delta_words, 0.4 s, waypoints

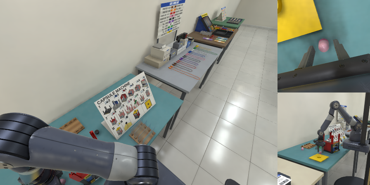R -424 771 101, 1 100 0, -70 1 71, 50. Base. Camera 1560, 0 70 72, 100 0 0

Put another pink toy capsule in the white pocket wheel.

R right 0 tipaway 0 close 28 B500500500
